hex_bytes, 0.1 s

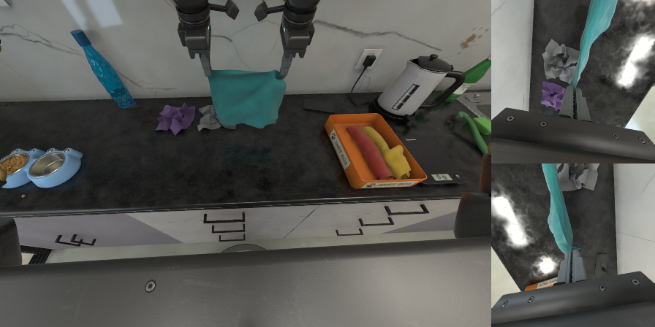R 116 251 509, -1 98 20, -4 -20 98, 2. L -111 247 497, 0 98 20, 5 20 -98, 3. Base. Head -3 56. Camera 521, 0 83 56, 100 0 0

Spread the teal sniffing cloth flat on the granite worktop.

800800800800800800FFF800800800800800800F2D800800800800800
